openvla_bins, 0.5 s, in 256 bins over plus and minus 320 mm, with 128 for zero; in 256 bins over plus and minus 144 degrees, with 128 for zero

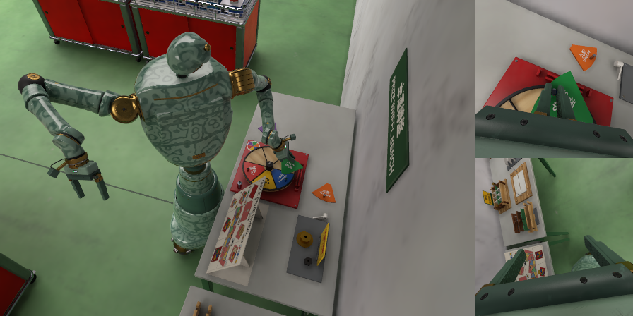R -498 129 1125, 19 90 40, -90 0 44, 110. L 288 6 1698, 63 51 59, -10 80 -59, 11. Base. Camera 1501, 2 -59 -81

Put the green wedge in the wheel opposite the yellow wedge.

128 128 128 128 128 128 255 104 102 160 128 120 117 0 128 128 128
